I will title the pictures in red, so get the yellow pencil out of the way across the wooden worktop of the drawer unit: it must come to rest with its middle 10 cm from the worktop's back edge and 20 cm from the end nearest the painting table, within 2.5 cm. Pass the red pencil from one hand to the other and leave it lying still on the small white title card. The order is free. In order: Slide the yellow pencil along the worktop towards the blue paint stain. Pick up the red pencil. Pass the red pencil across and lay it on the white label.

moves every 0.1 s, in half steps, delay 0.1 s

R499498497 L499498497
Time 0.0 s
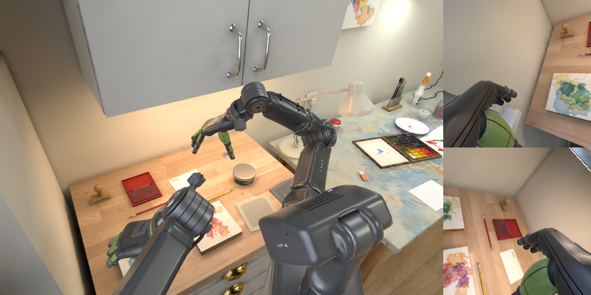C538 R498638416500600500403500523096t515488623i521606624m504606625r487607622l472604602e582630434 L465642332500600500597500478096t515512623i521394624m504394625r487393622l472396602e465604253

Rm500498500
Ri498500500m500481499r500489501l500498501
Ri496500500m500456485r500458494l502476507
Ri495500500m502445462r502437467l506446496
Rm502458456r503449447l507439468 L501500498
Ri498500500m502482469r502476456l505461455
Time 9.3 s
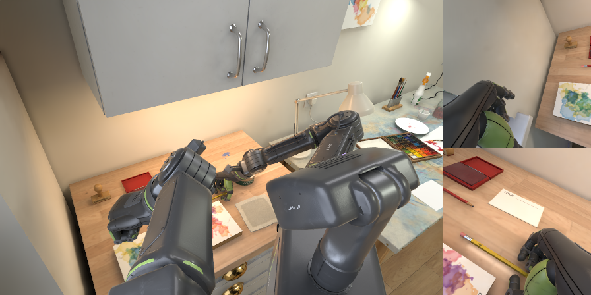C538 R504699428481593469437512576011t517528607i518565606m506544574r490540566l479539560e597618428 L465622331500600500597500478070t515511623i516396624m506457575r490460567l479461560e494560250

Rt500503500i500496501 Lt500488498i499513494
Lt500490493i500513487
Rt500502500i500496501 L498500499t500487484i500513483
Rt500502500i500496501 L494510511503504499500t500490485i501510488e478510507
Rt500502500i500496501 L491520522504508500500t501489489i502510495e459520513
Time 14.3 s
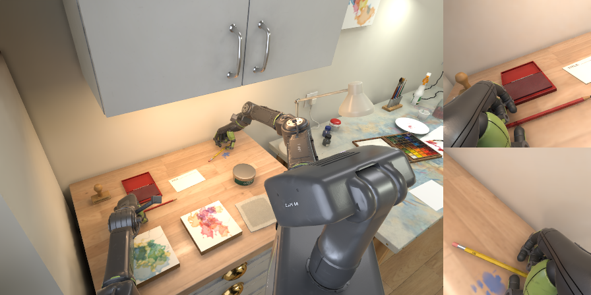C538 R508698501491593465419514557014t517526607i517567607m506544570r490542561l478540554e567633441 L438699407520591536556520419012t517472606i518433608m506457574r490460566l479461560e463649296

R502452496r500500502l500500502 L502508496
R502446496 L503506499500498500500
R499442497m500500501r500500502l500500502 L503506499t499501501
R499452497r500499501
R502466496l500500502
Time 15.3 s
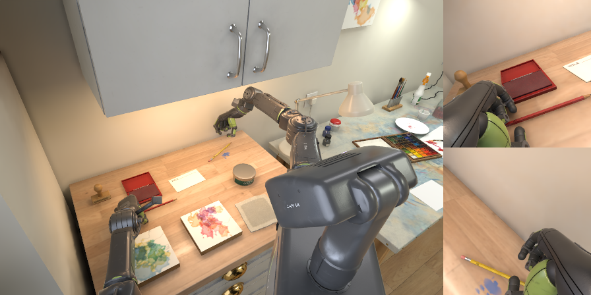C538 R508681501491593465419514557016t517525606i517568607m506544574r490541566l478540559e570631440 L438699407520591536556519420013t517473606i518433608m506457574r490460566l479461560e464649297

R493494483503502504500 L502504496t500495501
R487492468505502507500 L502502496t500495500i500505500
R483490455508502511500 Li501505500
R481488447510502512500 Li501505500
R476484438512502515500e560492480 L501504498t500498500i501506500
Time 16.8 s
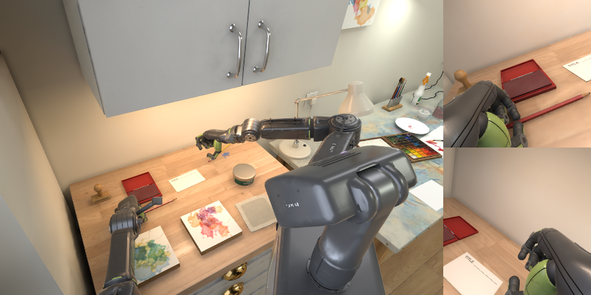C538 R487672457456590494426468559016t517525606i517568607m506544574r490540566l479539560e598621428 L438699406519591536556520420000t518465606i519448608m506457572r490460564l479461557e464649297

R470486428513504518500 L501478498t500497499i501504498m500500497r500500497
R468484427513504518500 L503474499i501503498m500500497r500500497l500500498
R467482426514502516500 L504470497m500500497r500499498l500500498
R467484426516502517500 L507458490m500499498l500499499
R467484426515504519500 L513446480
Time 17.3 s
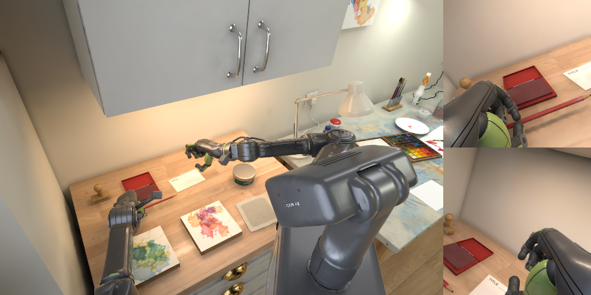C538 R478669439443582505434450556016t517525606i517568607m506544574r490540566l479539560e598635428 L439693406519591536557520420000t518465607i520448608m506456567r490460560l479460554e462645296

R467484426513504518500 L520440479496494495500
R468484427514502516500 L528438485488486489500t500496498i500504498r499499499
R474486441512500515500 L530444495483480484500m500500499r499499498l500500499
R485490467 L524456501483478484500
R495496488503500504500 L516472504489486492500m500500499
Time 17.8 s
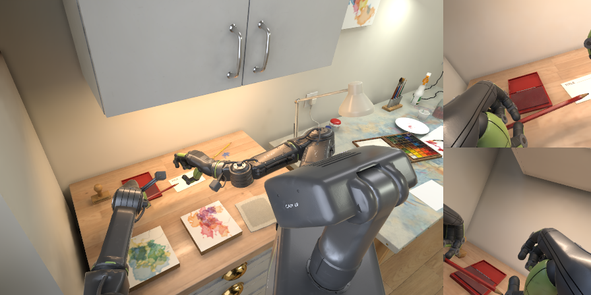C538 R469665422431571515444435551016t517525606i517568607m506544574r490540566l479539560e586638435 L444678403523592531567508426000t518465607i519448608m506456566r490458559l478459553e459633293

L509486500495494497500t500497498i500503498
Lm500500501
Lr500500501l501500501
hold
hold
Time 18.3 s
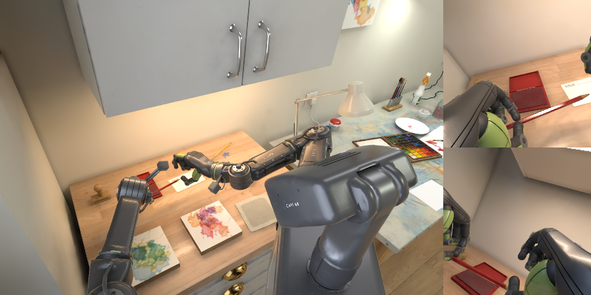C538 R469665421431570516444434551016t517525606i517568607m506544574r490540566l479539560e583637436 L445676404524593528570504429000t518465606i519448608m506456566r490458559l479459553e460629296

R490508488501504503500
R476520476503506508500
R461528471503506511500 L499498497
R457532470502506510500
R462530482
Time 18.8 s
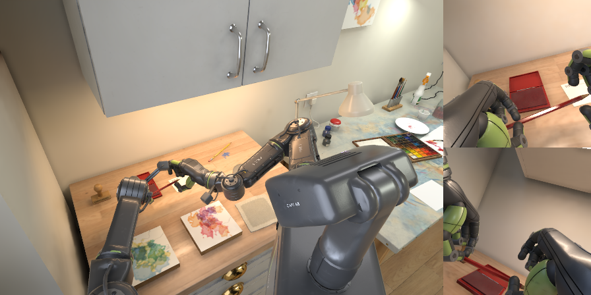C538 R463670417428566519450431552016t517525606i517568607m506544574r490540566l479539560e570633440 L445676404524593528570504429000t518465606i519448608m506456566r490458559l479459554e460629296

R471522494501500503500
R488510501
Re508524497
Re513524500
Re513524500
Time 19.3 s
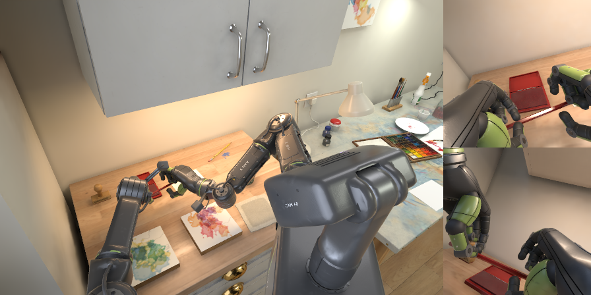C538 R458675417427565520452430552016t517525606i517568607m506544574r490540566l479539560e556630442 L445676404524593528570504429000t518465606i519448608m506456566r490458559l479459554e460629296

hold
R499498497
hold
R502502496
R505508496
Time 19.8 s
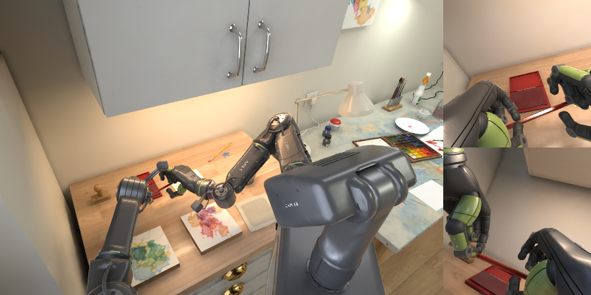C538 R458675416427565520452430552016t517525606i517568607m506544574r490540566l479539560e555630442 L445676404524593528570504429000t518465606i519448608m506456566r490458559l479459554e460629296

R505506496
hold
hold
R502500496t500505500i500496501
R504502497e504506497
R503502499i500495500e504510500
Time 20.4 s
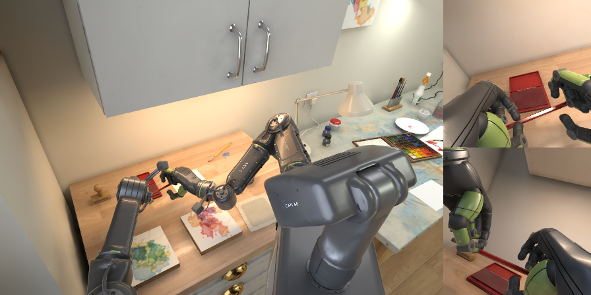C538 R458677416427565520452430552013t517527606i517567608m506544574r490540566l479539560e554631442 L445676404524593528570504429000t518465606i519448608m506456566r490458559l479459554e460629296

Ri501495500e504510500
R502498496t501501500i501495500
R500496496t500497500i501495500
Ri501495500
Ri500495500
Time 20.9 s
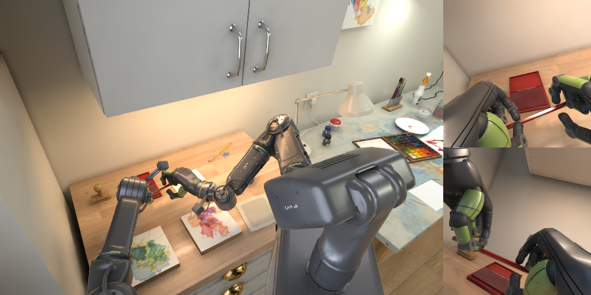C538 R458677416427565520452430552008t518529606i519559608m507544574r490540566l479539560e555632442 L445676404524593528570504429000t518465606i519448608m506456566r490458559l479459554e460630296

Ri500495500e507514499
R502498496i500495500
Rt500501500i500499499
Rt501505499i501497498m500500499r500500498l500501498
Rt500505500i500497500m499500500r499500500l500501500
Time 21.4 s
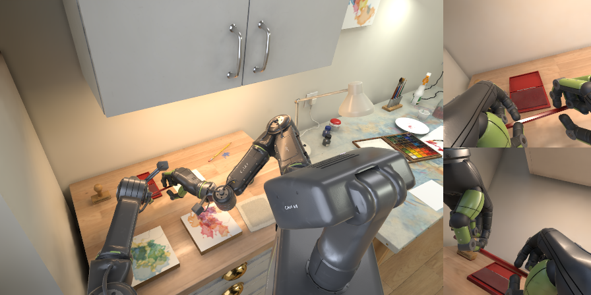C538 R458677416427565520452430552006t517528606i519554608m507544574r490540566l479539560e555632442 L445676404524593528570504429000t518465606i519448608m506456566r490458559l479459554e460630296

Rt500505500r500500501
Rt500505500m500500501r500500501l500500501
Rt500505500
Rt500501499i500498498
Rt500503498i501495497m500500498r500500498l500500498
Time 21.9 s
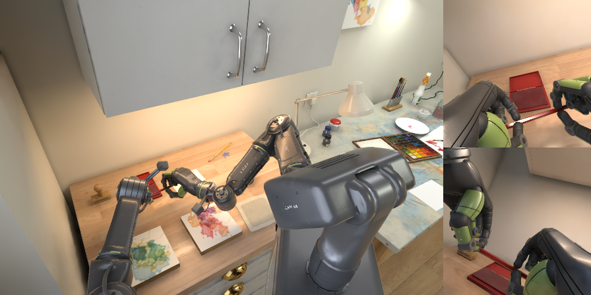C538 R458677416427565520452430552000t517534607i519552609m506543574r490540566l478539560e555632442 L445676404524593528570504429000t518465606i519448608m506456566r490458559l479459554e460630296

Rt501505497i502494496m500500497r500500497
Ri501494496m500500497r500500497l501500497
Rt500507496i501493495m500500497r500500497 Lt501496499
Rt500507496m500500497r500500497l501501498
Ri501493496m500500497r500500497l501501498 Lt501498499i501502499
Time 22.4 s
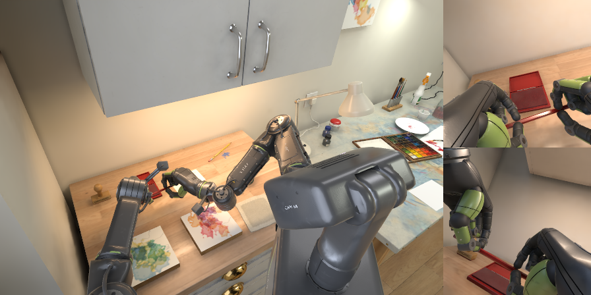C538 R458677416427565520452430552000t518534607i519551608m507544570r490540562l479540557e555632442 L445676404524593528570504429000t518465606i519448608m506456566r490458559l479459554e460630296

Rt500505497i501495498m500500497r500500497l500500498 Lt500500499i500501500
Rt500503498i501496499m500500497r500500497l500500498 Lt500502500i500498500
Ri501496498r500501498l500500498 Lt499504500i499496500
Rm500501499l500501499 Lt499509500i498487499m500500502r500500501l500501501
Rr500502500 Lt499511500i498483499m500501503r500500502l500502503
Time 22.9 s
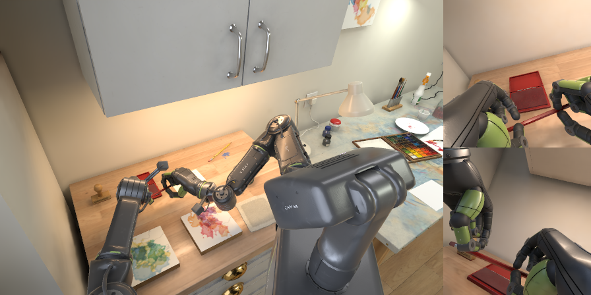C538 R458677416427565520452430552000t518534607i520551609m507544566r490540559l479540553e555632442 L445676404524593528570504429003t517468606i519445608m506456567r490458559l479459554e460630296

Lt500508501m500501504l500501504
Lt500503500i499493500m500500505r500500502l500501504
Lm500500504r500500502l500500502
Lm500500503r500500502l501500502
Lr500500502
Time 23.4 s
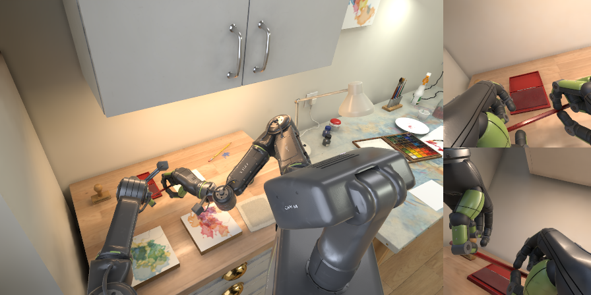C538 R458677416427565520452430552000t518534607i520551608m507545566r490542559l479541553e555632442 L445676404524593528570504429019t517477606i517429608m506457573r490459563l479461559e460630296

Lr500500502
L500490496
L496476491r500501501
R505498503496502498500 L487460482r500501501
R510502515492502494500 L477448470
R516506529487504486500 L469446461
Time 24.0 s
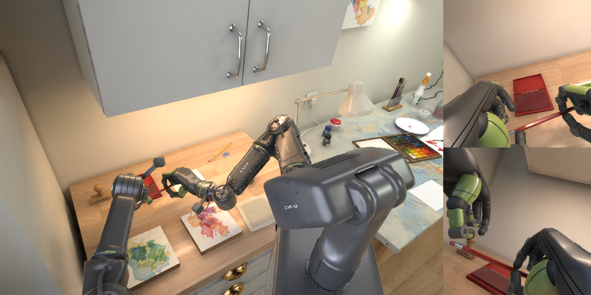C538 R459677417428566519451431554000t518534607i520551608m507545566r490542559l479541553e555632442 L443670402524593528570504429019t517477606i517429608m506457574r490459565l479461560e460628294

R524512544481506481500 L464448456
R530514554475506478500 L465458459
R534514561475506475500 L474468468
R534516561473506474500e567506485 L486482479
R534516561473506474500 L494492490
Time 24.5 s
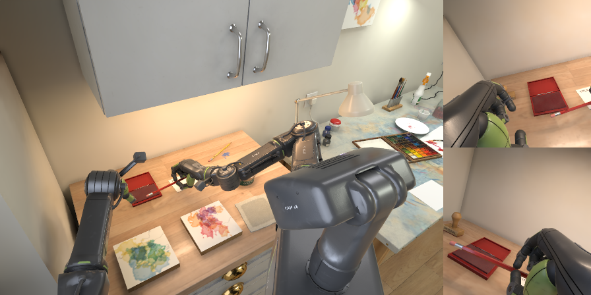C538 R466682430443582508443454568000t518534607i520551608m507545566r490542559l479541553e574635439 L434660392524593528570504429019t517477606i517429608m506457574r490460566l479461560e456623286

R534518561473508474500 L499496497
R534518561472508476500
R533516558472506476500
R532514555475506475500
R528514546479506480500
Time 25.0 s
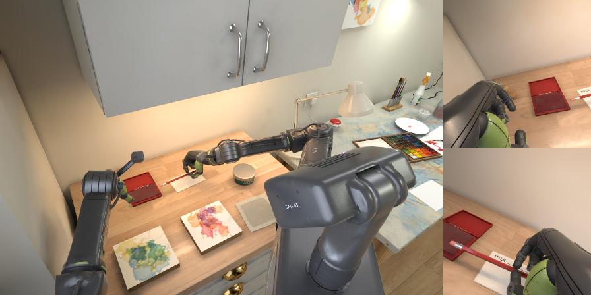C538 R475687446462592488441486579000t518534607i520551608m507545566r490542559l479541553e584635436 L434659392524593528570503429019t517477606i517429608m506457574r490460566l479461560e456622285

R519510533483504484500
R513506518489502490500 L502498496
hold
hold
Rt500504497i500497498m500499501l500499501
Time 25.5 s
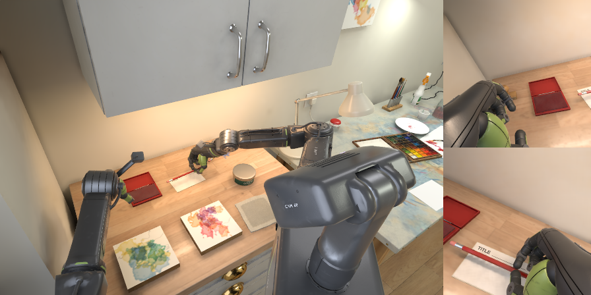C538 R479690453471593479442500581000t518534607i520551608m507545566r490542559l479541553e583634436 L434659392524593528570504429019t517477606i517429608m506457574r490460566l479461560e456622285

hold
R501504498
R501518498
R502528496
R500530496
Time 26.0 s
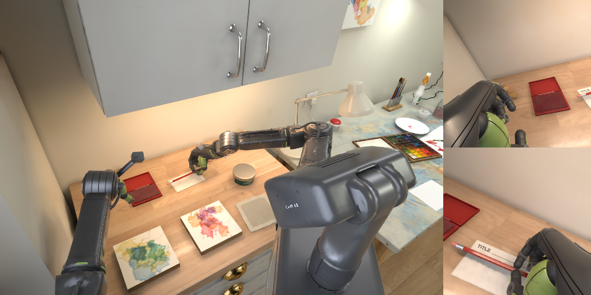C538 R479693453471593479442500582000t518535606i519552609m507544567r490542559l478540554e583634436 L434659392524593528570504429019t517477606i517429608m506457574r490460566l479461560e456622285

R500528496500498500500
R500522496
R501518498
R503516499
R504514497
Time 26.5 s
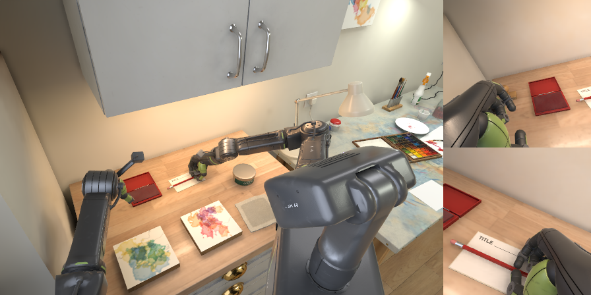C538 R479699452471593479441500581000t518535606i519551608m507544567r490542559l478540554e581633437 L434659392524593528570504429019t517477606i517429608m506457574r490460566l479461560e456622285

R504512497
Ri501495499m500501499l500501499
Rt500504498m500501498r499500499l500501498
Rt500505498i501494498r499501498
R504508497t500503499i500497499r500500499
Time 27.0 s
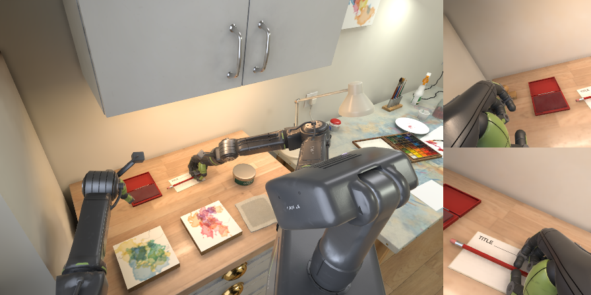C538 R479699452470593479441500581000t518535606i520551608m507545565r490542558l478541553e581633437 L434659392524593528570504429019t517477606i517429608m506457574r490460566l479461560e456622286

R502502496t500501500i499500500m500499501r501500501l500499501
R504500497t500498500i500502500
R504498497t500495501i500504500
Rt499491500i498514500m500500502r500499502l500500502
Rt498487500i497519500m500499503l501499502
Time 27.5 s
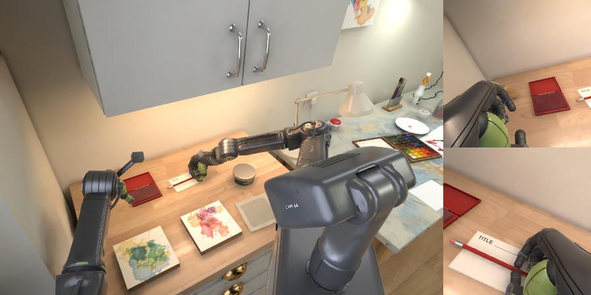C538 R479699452471593479442501581001t518533606i519554607m507544566r491542559l478540553e581633437 L434659392524593528570503429019t517477606i517429608m506457574r490460566l479461560e456622286

R502492496t498486501i497519499m500500506l501498503
R501480498t498489501i498513499m500500506r499500502l501499503
R501464498t500499501i500502500m499501505r499499506l500500504
R502448496t500503499i500496500r500499505l500501503
R504438488t500503500i500498501m500500501
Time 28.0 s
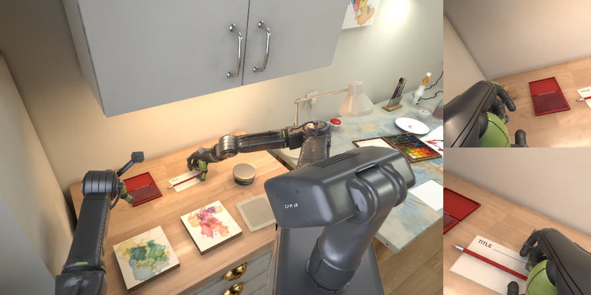C538 R479695452471593479442501581025t516519607i517574607m506544574r490540564l478539558e582633437 L434659392524593528570503429019t517477606i517429608m506457574r490460566l479461560e456622285

R512432473t500504500i500496501r500500501e521510491
R520434458t500501500i500500501
R524440450t501503499i501497499m500500498r500500499l500500499
R524452454t501502500i500499500m499500500r499500500l501500500
R519466465t500501500i500497499m500500499r500500499
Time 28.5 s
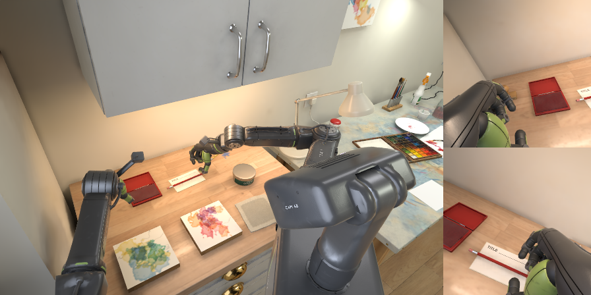C538 R483678444471593479442500581018t517523606i517570607m506544573r490540566l478539559e588635434 L434659392524593528570504429019t517477606i517429608m506457574r490460566l479461560e456622285

R509478478t500502501i500499501m500500501r500500501l500500501
R504490488t500501500i500498500r501500500l500499500
Ri500500501l500500501
Rl501500500
Rr499500500
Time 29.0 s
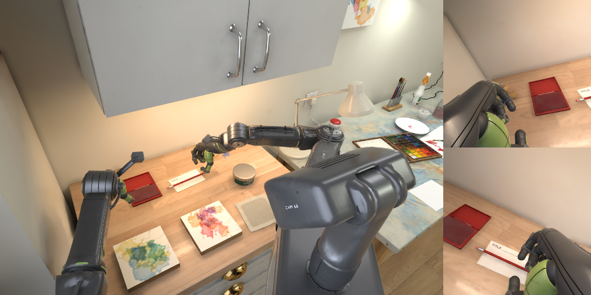C538 R485675440471593479441500581015t517525606i517568608m506543574r491540566l479539560e590635433 L434659392524593528570503429019t517477606i517429608m506457574r490460566l479461560e456623286

hold
hold
hold
hold
hold
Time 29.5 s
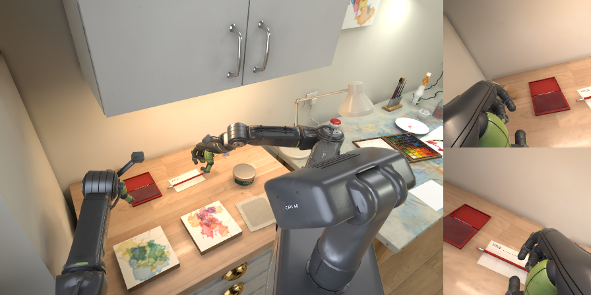C538 R485675440471593479441500581016t517525606i517568608m506543574r490540566l479539560e590635433 L434659392524593528570504429019t517477606i517429608m506457574r490460566l479461560e456623285

done
